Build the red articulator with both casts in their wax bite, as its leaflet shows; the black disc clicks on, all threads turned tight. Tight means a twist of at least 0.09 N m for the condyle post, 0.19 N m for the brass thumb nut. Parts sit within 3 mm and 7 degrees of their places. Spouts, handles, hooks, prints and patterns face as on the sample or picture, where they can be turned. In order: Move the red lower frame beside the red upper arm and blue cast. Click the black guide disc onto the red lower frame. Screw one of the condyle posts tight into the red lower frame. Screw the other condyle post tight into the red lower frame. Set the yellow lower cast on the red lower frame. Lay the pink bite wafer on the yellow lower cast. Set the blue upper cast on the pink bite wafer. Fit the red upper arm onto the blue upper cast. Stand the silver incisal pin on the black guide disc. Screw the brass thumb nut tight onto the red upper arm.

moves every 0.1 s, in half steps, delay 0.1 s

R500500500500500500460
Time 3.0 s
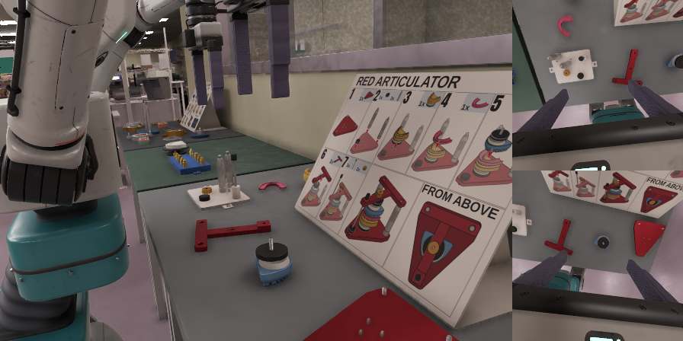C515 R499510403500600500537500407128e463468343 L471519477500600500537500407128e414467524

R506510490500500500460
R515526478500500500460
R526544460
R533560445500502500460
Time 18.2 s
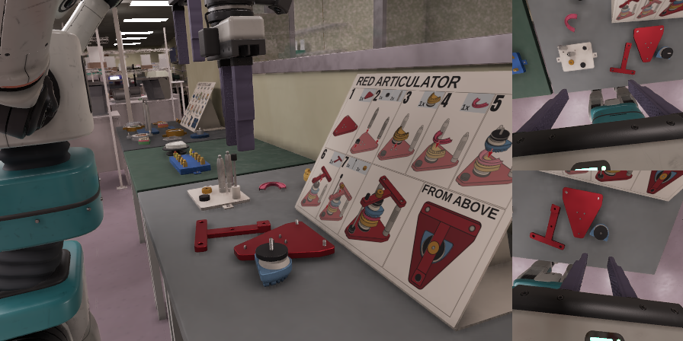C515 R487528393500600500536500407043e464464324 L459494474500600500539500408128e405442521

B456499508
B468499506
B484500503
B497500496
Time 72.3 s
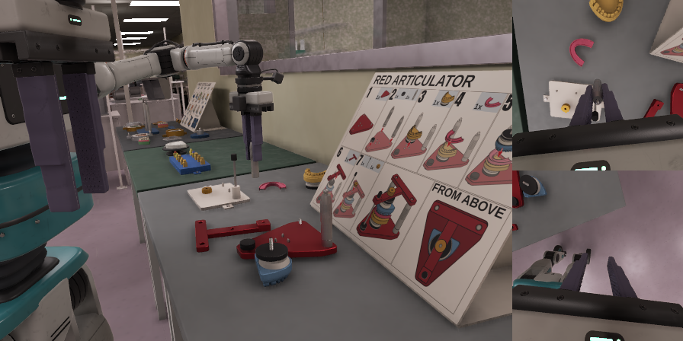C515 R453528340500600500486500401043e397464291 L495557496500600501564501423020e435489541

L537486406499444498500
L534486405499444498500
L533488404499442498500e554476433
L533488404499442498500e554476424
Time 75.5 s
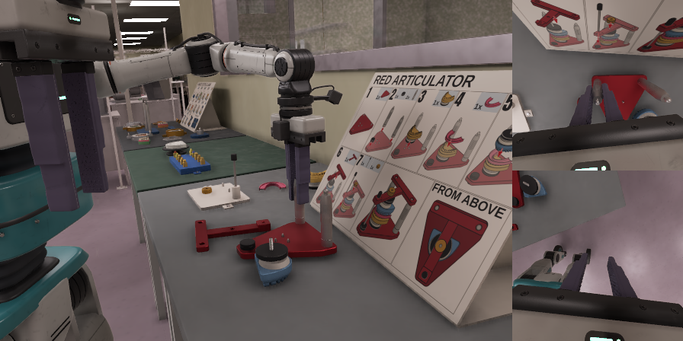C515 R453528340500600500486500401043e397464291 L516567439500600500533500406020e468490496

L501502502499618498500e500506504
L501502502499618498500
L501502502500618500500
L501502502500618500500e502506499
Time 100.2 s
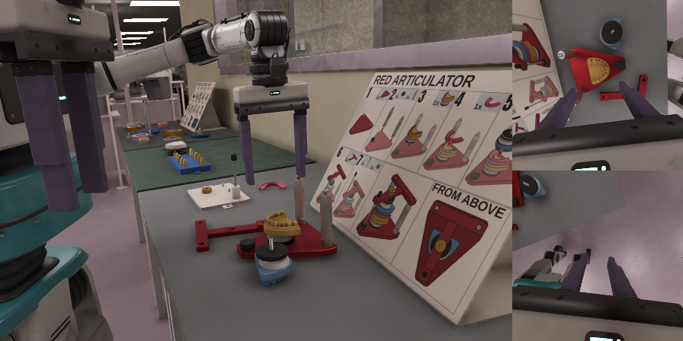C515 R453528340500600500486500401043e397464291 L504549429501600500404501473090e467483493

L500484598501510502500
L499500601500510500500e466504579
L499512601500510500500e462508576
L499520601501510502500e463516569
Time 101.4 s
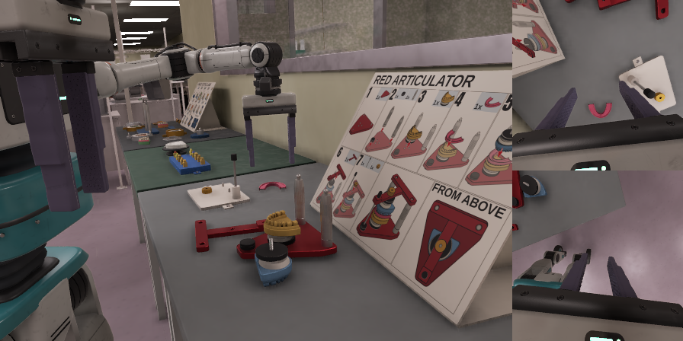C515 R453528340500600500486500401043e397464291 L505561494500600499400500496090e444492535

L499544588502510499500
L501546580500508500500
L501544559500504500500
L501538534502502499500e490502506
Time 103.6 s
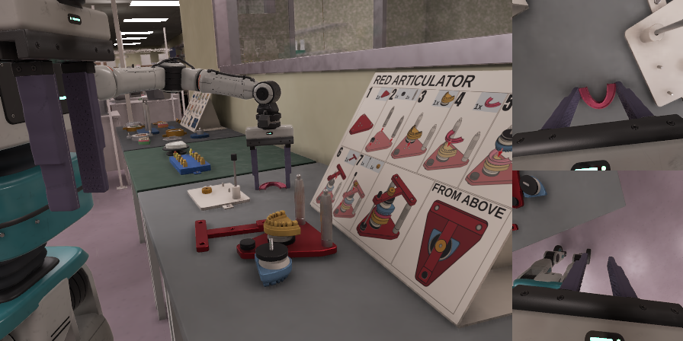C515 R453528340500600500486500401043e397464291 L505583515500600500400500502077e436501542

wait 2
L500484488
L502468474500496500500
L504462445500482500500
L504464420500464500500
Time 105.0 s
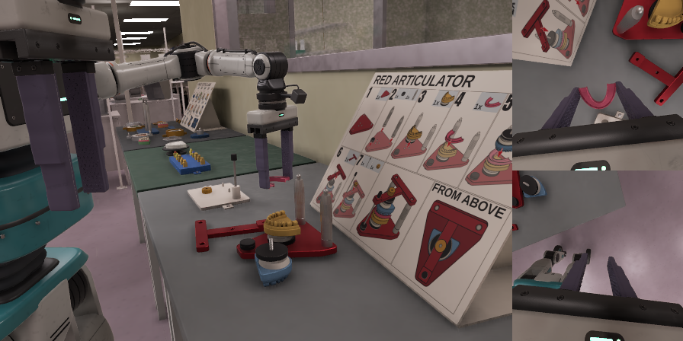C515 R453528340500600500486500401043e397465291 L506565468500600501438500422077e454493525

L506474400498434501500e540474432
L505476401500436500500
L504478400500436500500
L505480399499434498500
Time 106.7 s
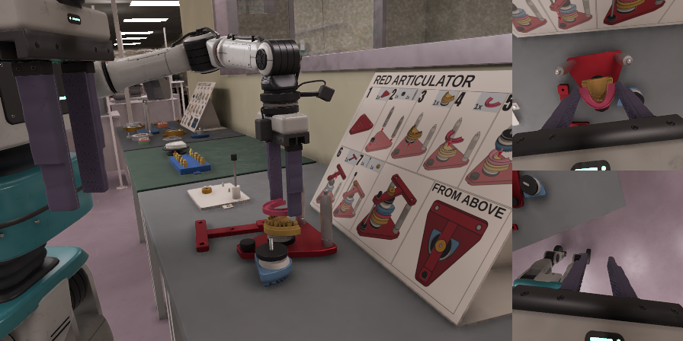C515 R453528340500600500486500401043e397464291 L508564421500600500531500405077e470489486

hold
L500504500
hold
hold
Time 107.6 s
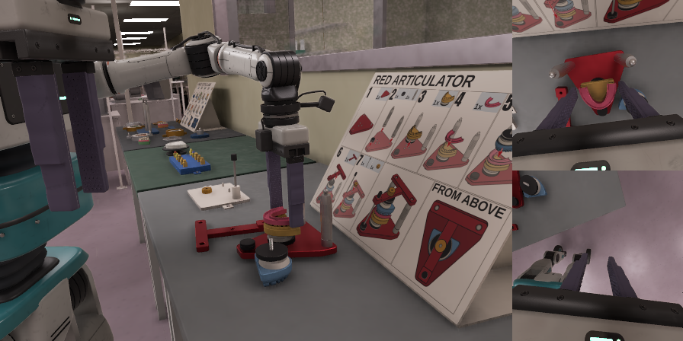C515 R453528340500600500486500401043e397464291 L508568422500600500530500405088e470490486

L491444464500466500500
L486438446500434500500e495462455
L483438436500420500500e494458444
L482446435500416500500e492466440
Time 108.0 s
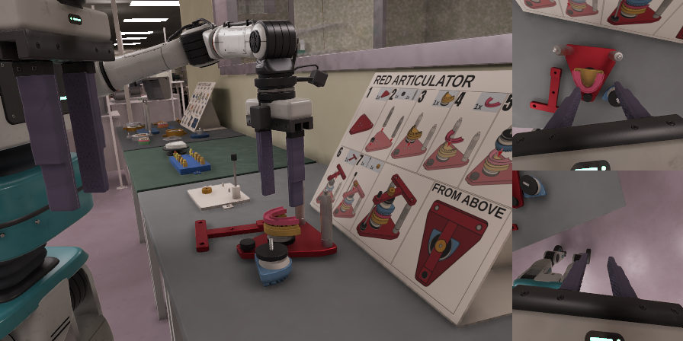C515 R453528340500600500486500401043e397464291 L505555412500600500560500420072e470484480

L482472435500416500500e492480440
L483504436500420500500e494496444
L487542452500418500500e498512460
L493570472499418498500e503524477
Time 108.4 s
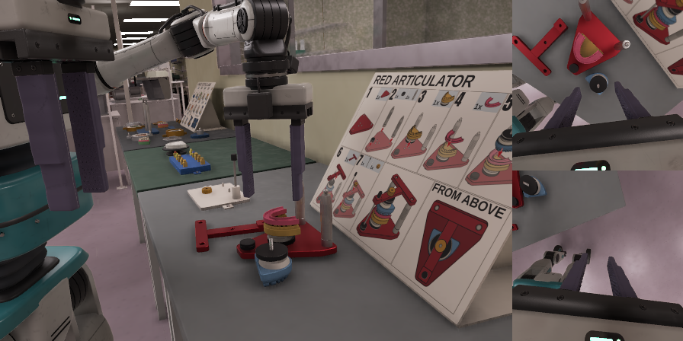C515 R453528340500600500486500401043e397464291 L501551398500600501596501471072e468480466

L498570488499436498500e506528490
L497554495497460499500e505520497
L499530498498480501500
L501510502500494500500
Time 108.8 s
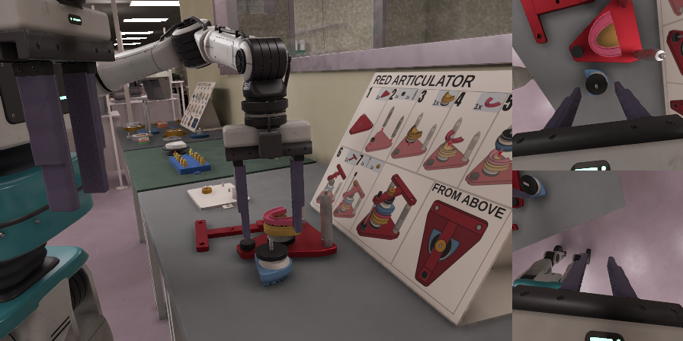C515 R453528340500600500486500401043e397464291 L500565396500600500599500512072e468485463

hold
L500498500
hold
hold
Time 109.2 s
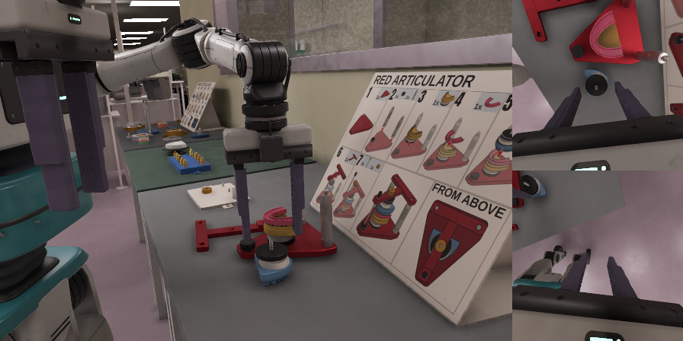C515 R453528340500600500486500401043e397464291 L500565396500600500599500513072e468485462

hold
L500518500
L503536501
L500550500
L500554500
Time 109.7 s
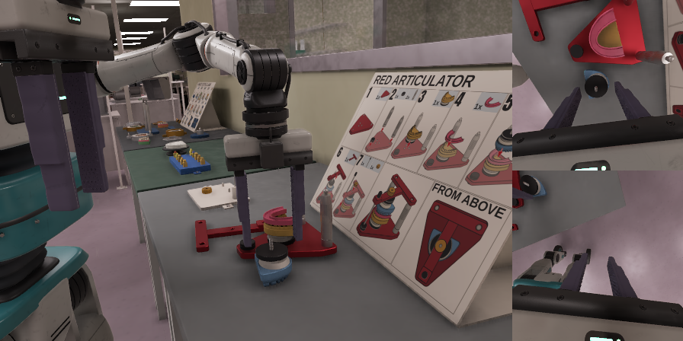C515 R453528340500600500486500401043e397464291 L501569396500600500599500513072e469487462

L500546500
L500532500
L500518500
hold
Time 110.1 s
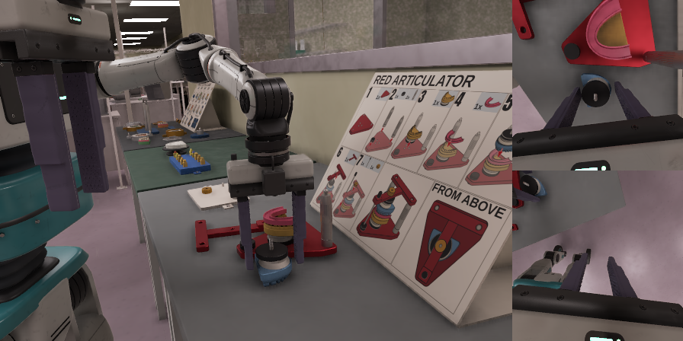C515 R453528340500600500486500401043e397464291 L501579396500600500599500513072e470493462

hold
L500500500500500500483
hold
hold
hold
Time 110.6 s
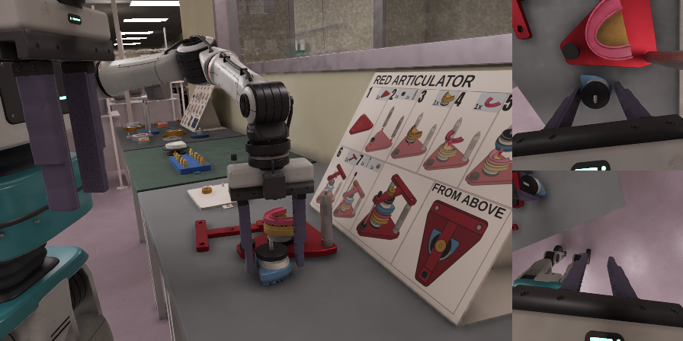C515 R453528340500600500486500401043e397464291 L501580396500600500599500513070e470493462

hold
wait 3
L498480501
L495458503500506500500
L489446509500532500500e496462518
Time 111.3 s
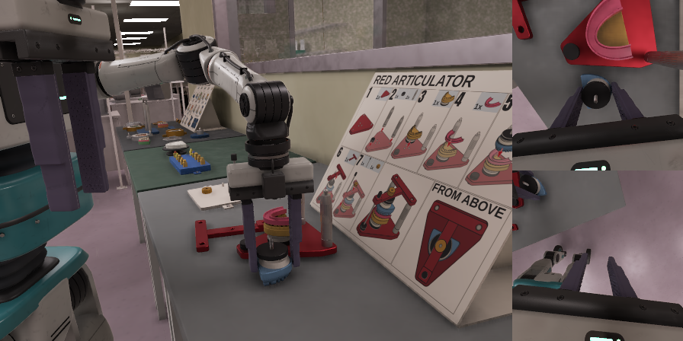C515 R453528340500600500486500401043e397464291 L500578396500600500599500513059e470493462

L483444514500558500500
L482446517500572500500
L483450519500580500500
L485454522501582502500
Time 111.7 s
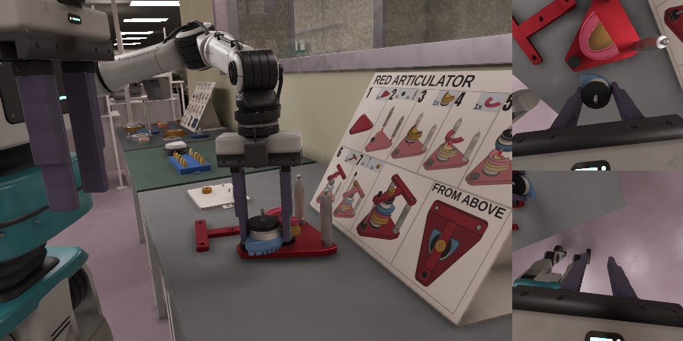C515 R453528340500600500486500401043e397464291 L497567399501600500597499475059e469486467

L489454525501582502500e497480527
L494454526501584502500e495480528
L498454526500584500500e497486527
L506454527500582500500e497490524
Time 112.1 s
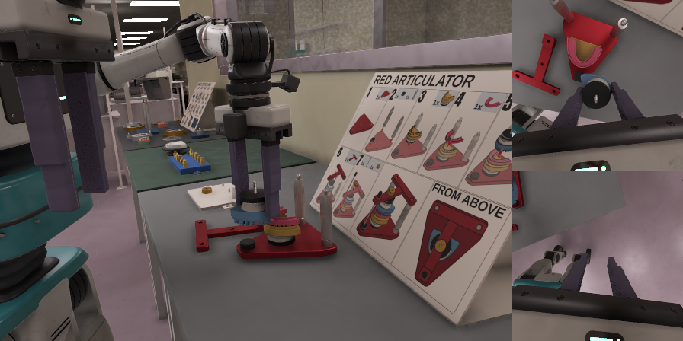C515 R453528340500600500486500401043e397464291 L495556404500600500563500423059e469482474

L511456528501582502500e497492520
L518458529501584502500e498496517
L523460529500584500500e497494515
L525468532502582499500e496496518
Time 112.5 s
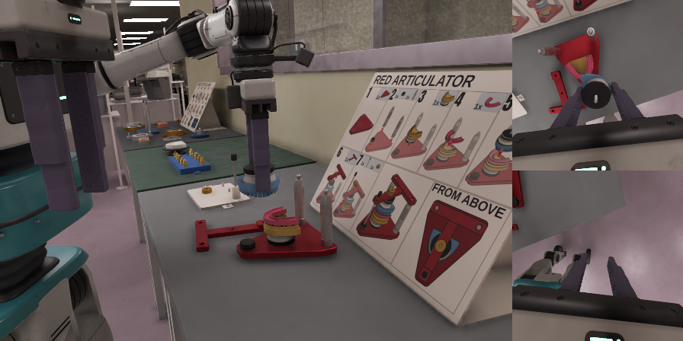C515 R453528340500600500486500401043e397464291 L497547410500600500505500400059e468480479

L526476534502582499500e498500517
L522500531500584500500e502512520
L518526529500584500500e504524523
L511544519500584500500e505530518
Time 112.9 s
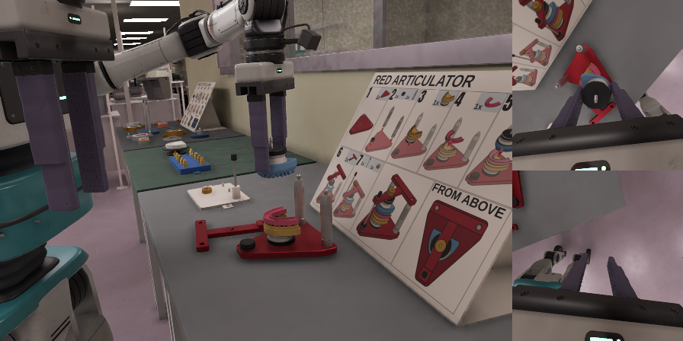C515 R453528340500600500486500401043e397464291 L503542417500600500445500416059e468481484

L504548511500580500500e505530513
L500548504502564499500e503526510
L499542503500542500500
L501524502500522500500
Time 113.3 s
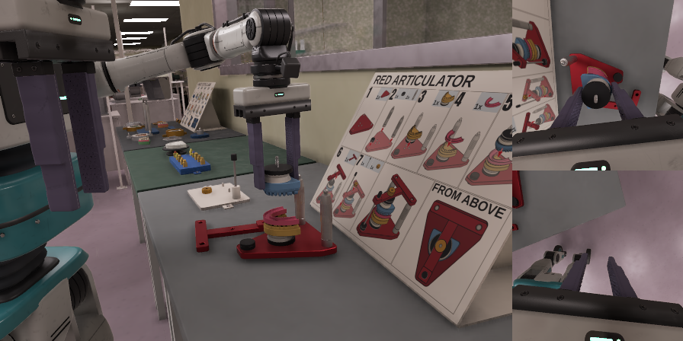C515 R453528340500600500486500401043e397464291 L504553420500600500408500460059e470487486

L500508500
hold
hold
hold
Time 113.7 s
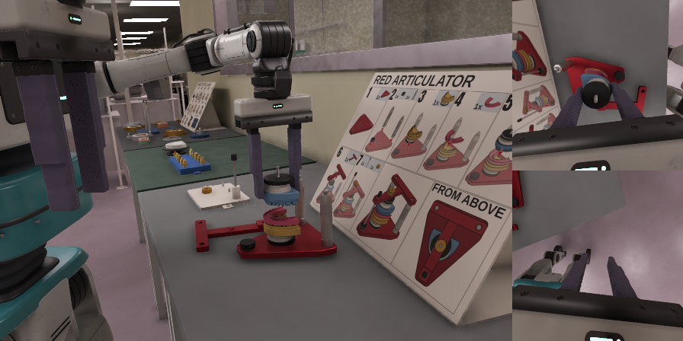C515 R453528340500600500486500401043e397464291 L504556420500600500405500469059e470489487

L500516500500498500500
L500534500500496500500
L500536500500496500500
L500526500500498500511
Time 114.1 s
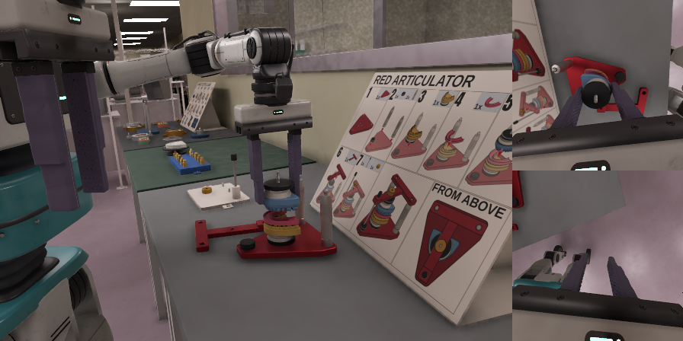C515 R453528340500600500486500401043e397464291 L504560420500600500405500468059e470491487

L500512500
hold
hold
hold
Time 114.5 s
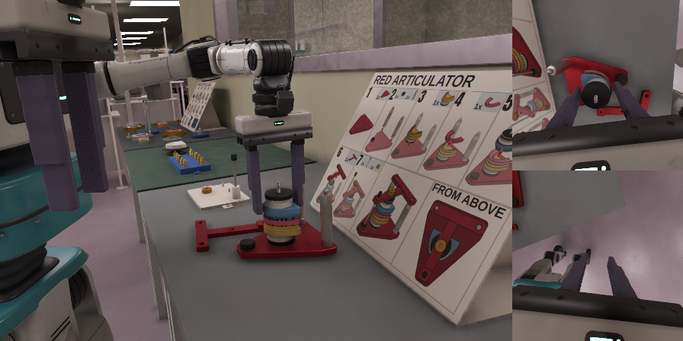C515 R453528340500600500486500401043e397464291 L504563420500600500406500467070e470493487

hold
L500478500
L500452500500498500470
L498430501e494464501
L490422508500494500500e490456508
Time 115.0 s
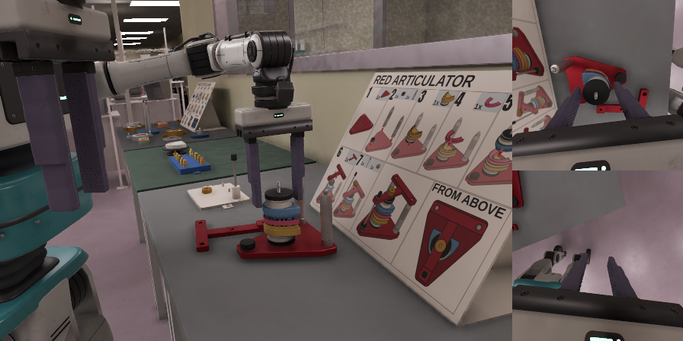C515 R453528340500600500486500401043e397464291 L504558420500600500406500466070e470491487

L469446522500470500500e487466530
L446484535500444500500e484480553
L433520544500426500500
L429542544500416500500
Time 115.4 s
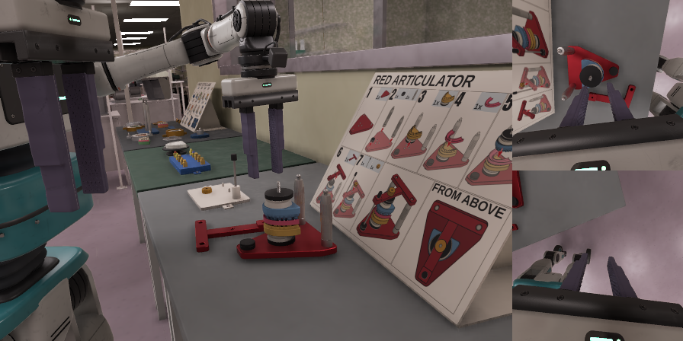C515 R453528340500600500486500401043e397464291 L498547425501600500416501446040e467483493

L429556544499412503500
L430562543499410503500
L437568542499410503500e481514547
L444570536499416503500
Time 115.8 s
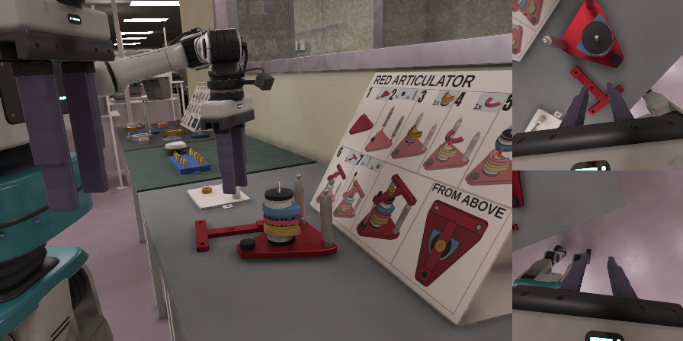C515 R453528340500600500486500401043e397464291 L483559435501600500466500406040e463486507

L461560524501436502500
L477548513501460502500
L491528505500482500500
hold
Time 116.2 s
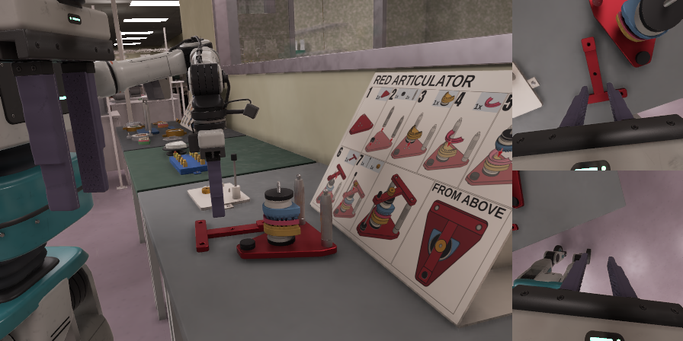C515 R453528340500600500486500401043e397464291 L474572441500600500514500401040e461490513

hold
hold
hold
L502522499
L503542501
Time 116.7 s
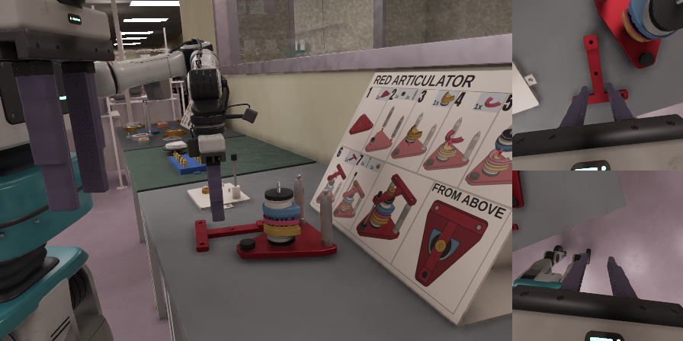C515 R453528340500600500486500401043e397464291 L473573441500600500516500401040e461491514

L501546502
L500538500
L500522500
L500508500
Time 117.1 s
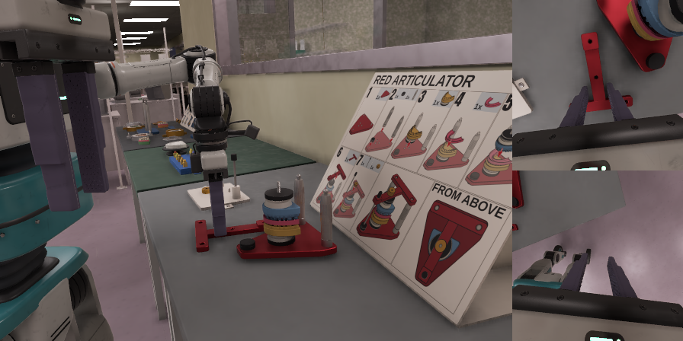C515 R453528340500600500486500401043e397464291 L474582441500600500516500401040e462496513

hold
L500500500500500500480
hold
hold
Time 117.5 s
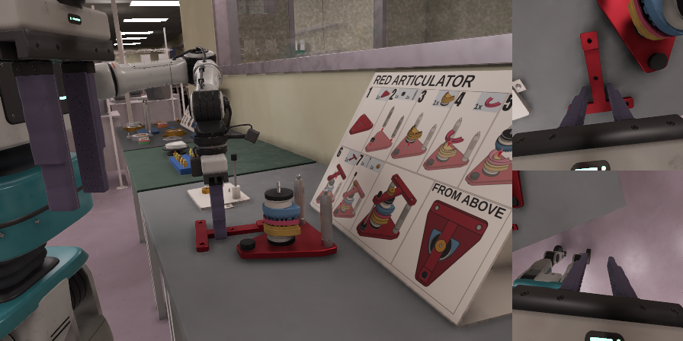C515 R453528340500600500486500401043e397464291 L474583441500600500516500401036e462496513

hold
hold
L500500500500500500493
L500500500500500500504
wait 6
L500478500
L500454500500504500500
L500432500500528500500e493464504
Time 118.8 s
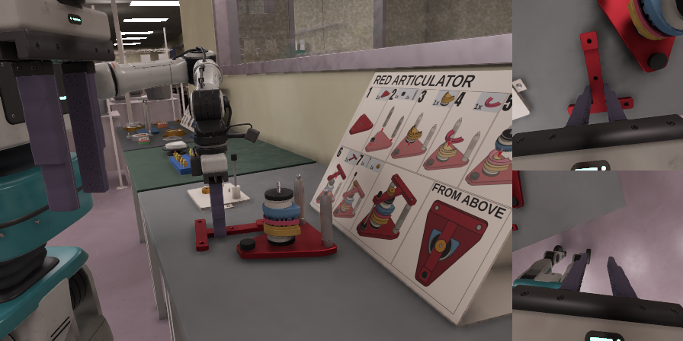C515 R453528340500600500486500401043e397464291 L474581441500600500516500401026e462496513

L500420500501556502500e491458505
L500416500500574500500e490464503
L500420500500582500500e490470503
L502420499500586500500e493472499
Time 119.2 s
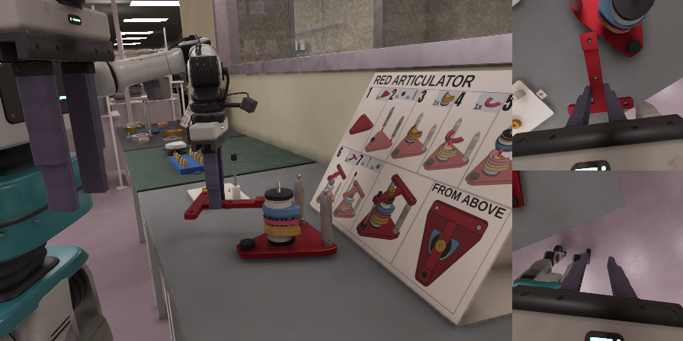C515 R453528340500600500486500401043e397464291 L474565441500600500479500402026e460488514

L505422497501586502500e497476495
L511422496500586500500e499476489
L517424493500586500500e501476486
L525428488500588500500e506480478
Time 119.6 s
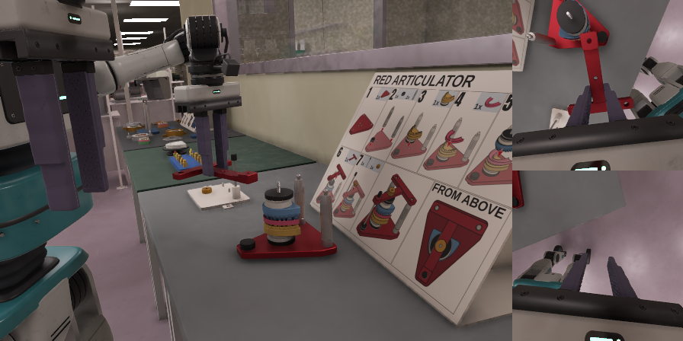C515 R453528340500600500486500401043e397464291 L475547440500600500424499435026e459482514

L536434482502588499500e512484468
L549450477501586497500e517492461
L562468472499586498500e520498454
L570490470500586500500e523508451
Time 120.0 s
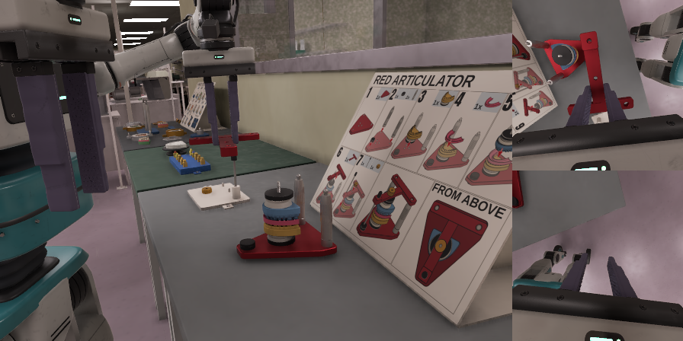C515 R453528340500600500486500401043e397464291 L483533436500600500400500496026e461479507

L571506467499588498500e525516447
L571518467499588498500e524522448
L569526468499586498500e518520451
L566536470499586498500e517522449
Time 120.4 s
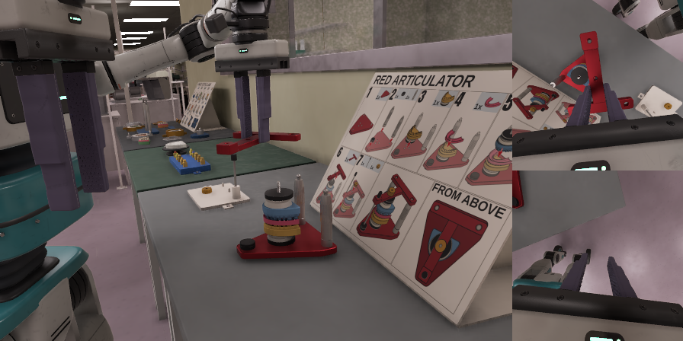C515 R453528340500600500486500401043e397464291 L498533429499600500419499558026e467482495

L561540473498582497500e517524452
L547544481498558497500
L528542489501532497500
L511526496501514497500
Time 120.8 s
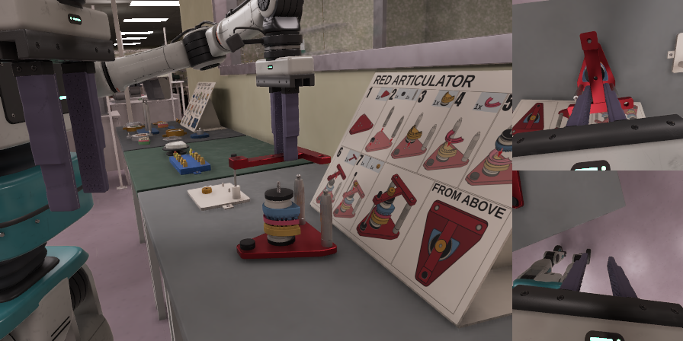C515 R453528340500600500486500401043e397464291 L510541423499600500462500593026e470487485

L503508498
hold
hold
hold
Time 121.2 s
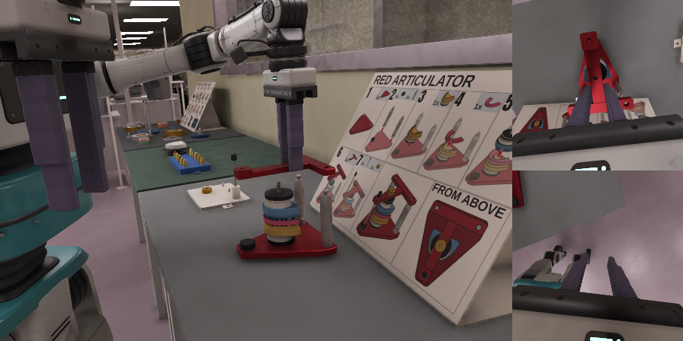C515 R453528340500600500486500401043e397464291 L512545423500600500468500595026e470489484

L498510501500502500500
L497522499
L497524499
L499518498
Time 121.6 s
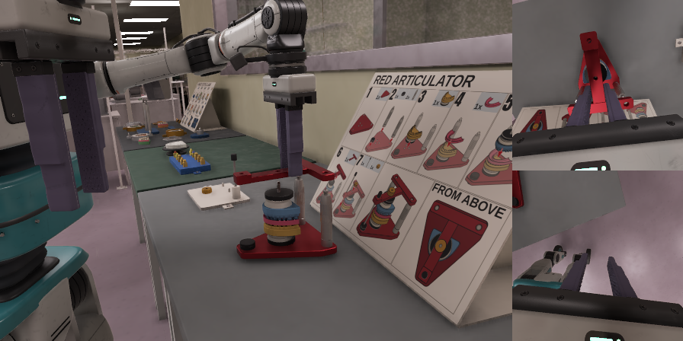C515 R453528340500600500486500401043e397464291 L511548423500600500469500595026e470490485

L500514500
L500512500
L500508500
hold
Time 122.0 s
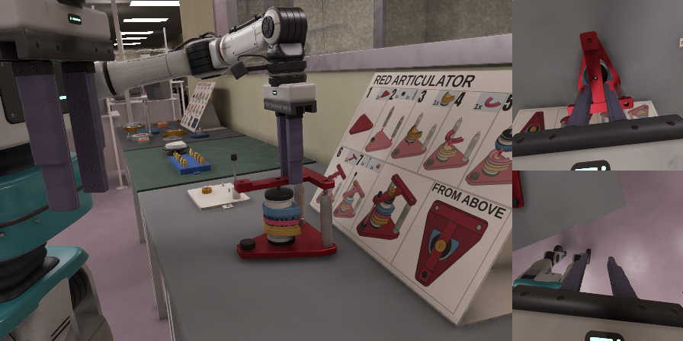C515 R453528340500600500486500401043e397464291 L511551423500600500469500595026e471492485

hold
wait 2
L500504500
L500510500500502500500
L501514502
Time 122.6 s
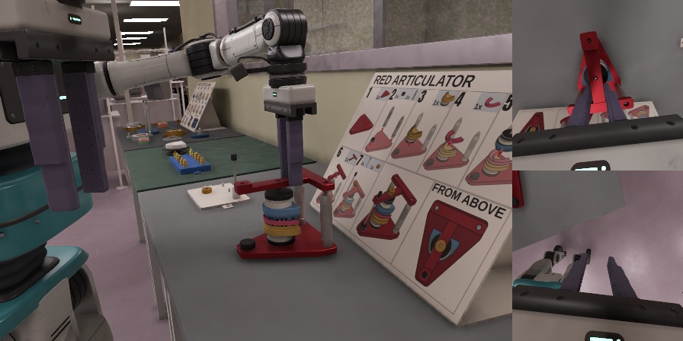C515 R453528340500600500486500401043e397464291 L511552422500600500469500595026e471492485

L500516500500500500512
L500510500
L500504500
hold
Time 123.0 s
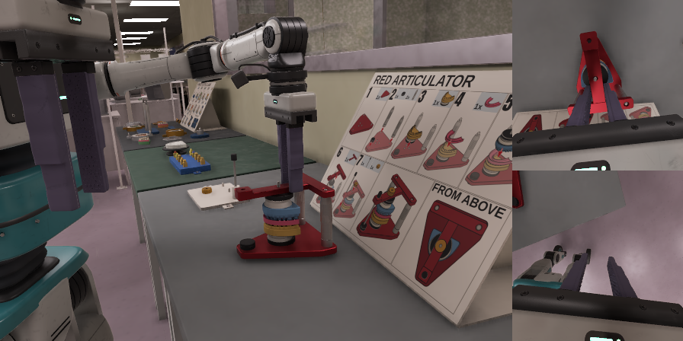C515 R453528340500600500486500401043e397464291 L511555423500600500469500595026e471494485

hold
L500500500
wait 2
L498480501
L497460506500500500490
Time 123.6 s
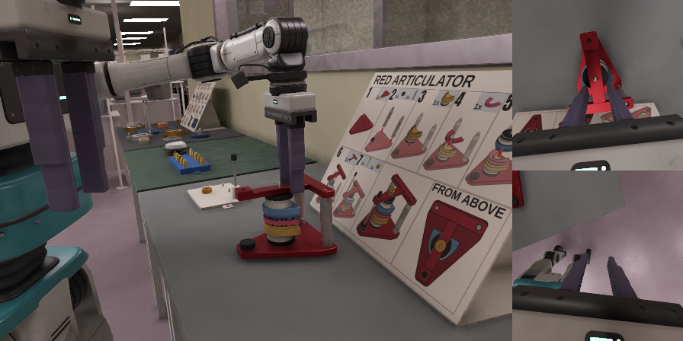C515 R453528340500600500486500401043e397464291 L511555423500600500469500595038e471494485

L487454530500496500500e491472530
L475460558500492500500e484476562
L466470579498486501500e479486581
L459478587499482503500e470494590
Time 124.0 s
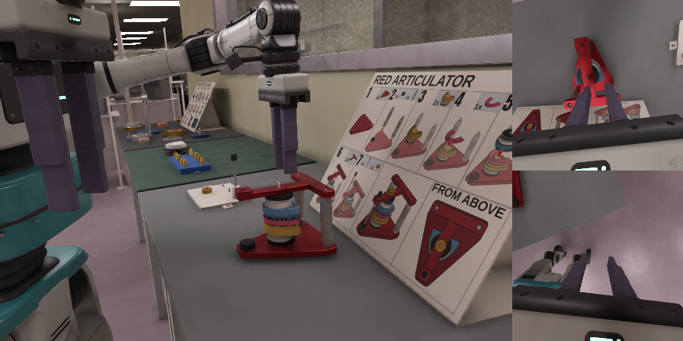C515 R453528340500600500486500401043e397464291 L509546429501600500467500594028e469489492

L459484591501480502500e465498588
L459490591501478502500e462504583
L458494592501478502500e454504583
L458496592501480502500e450506578
